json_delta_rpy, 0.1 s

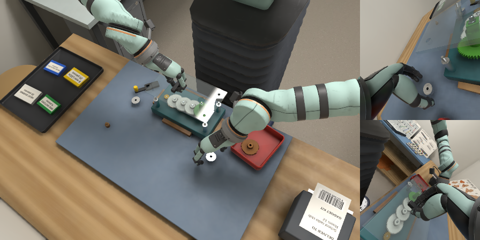R 392 -23 960, -5 6 -100, -1 100 7, 7, tips 13 28 104, 18 48 105, 4 49 105. L 486 141 870, 0 0 -100, -83 56 0, 54, tips 13 -6 105, 18 -73 106, 3 -73 106. Base. Camera 734 285 1558, -37 -34 -86, -55 83 -10

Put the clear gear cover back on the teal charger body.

{"right": {"position": {"x": -0.1, "y": -0.2, "z": -2.2}, "grip": 0.00}}
